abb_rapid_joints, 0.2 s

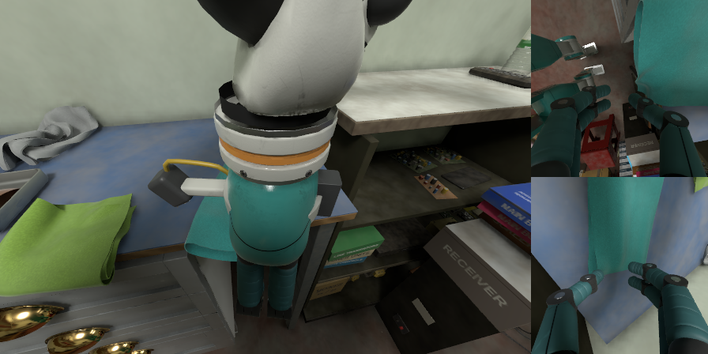R joints 98 55 -112 90 -50 30 130, 524 -118 879, 14 49 -86, 19 84 51, 34, tips 0 -31 148, 12 20 146, -12 20 146. L joints 139 1 -134 111 -47 16 69, 284 -41 846, 1 0 -100, 95 -31 1, 24, tips 0 21 145, 12 -20 146, -12 -20 147. Torso joints 487. Base. Head -11 40. Camera 191 -17 1053, 75 -15 -65, -20 -98 0
T_ROB_R: MoveAbsJ [97.7,55.0,-112.2,89.5,-49.6,30.2,130.1], vmax, fine, tool0;
T_ROB_R: g_MoveTo 33.8;
T_ROB_R: Set_thumb [0.0,-31.1,148.0];
T_ROB_R: Set_index [11.5,20.0,146.2];
T_ROB_R: Set_middle [-11.5,19.6,146.3];
T_ROB_L: MoveAbsJ [139.2,0.6,-133.7,110.9,-46.8,15.8,69.3], vmax, fine, tool0;
T_ROB_L: g_MoveTo 24.2;
T_ROB_L: Set_thumb [0.0,21.2,145.3];
T_ROB_L: Set_index [11.5,-20.3,146.1];
T_ROB_L: Set_middle [-11.5,-19.7,146.8];
Set_torso [486.7];
Set_base [0.0,0.0,0.0];
Set_head [-11.5,40.2];

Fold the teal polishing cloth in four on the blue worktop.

T_ROB_R: MoveAbsJ [101.4,57.7,-112.7,92.9,-49.4,31.8,131.8], vmax, fine, tool0;
T_ROB_R: g_MoveTo 25.3;
T_ROB_R: Set_thumb [0.0,-22.3,145.5];
T_ROB_R: Set_index [11.5,19.9,146.2];
T_ROB_R: Set_middle [-11.5,19.5,146.4];
T_ROB_L: MoveAbsJ [140.3,2.3,-133.6,113.1,-46.8,15.7,69.0], vmax, fine, tool0;
T_ROB_L: g_MoveTo 24.4;
T_ROB_L: Set_thumb [0.0,21.6,145.3];
T_ROB_L: Set_index [11.5,-20.9,146.1];
T_ROB_L: Set_middle [-11.5,-19.8,146.7];
